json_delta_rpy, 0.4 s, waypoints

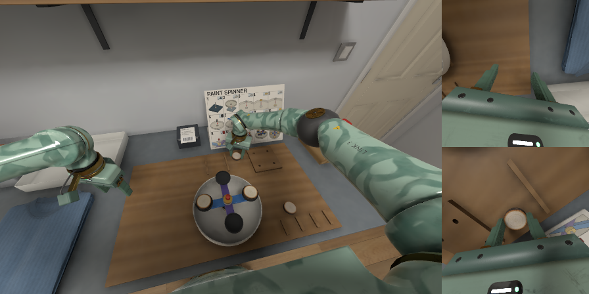R 579 -191 31, -1 0 -100, 50 87 0, 46. L 408 264 168, 0 0 -100, 35 94 0, 70. Base. Head -12 47. Camera 128 -16 603, 67 -14 -73, -20 -98 0

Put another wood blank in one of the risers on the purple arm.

{"right": {"position": {"x": -17.5, "y": 23.7, "z": 46.5}, "rotation": {"roll": 0.0, "pitch": -0.1, "yaw": 2.2}, "grip": 0.31}, "left": {"position": {"x": 0.0, "y": -0.1, "z": 0.1}}, "base": {"forward": -0.1, "left": 0.0, "turn_left": 0.0}}
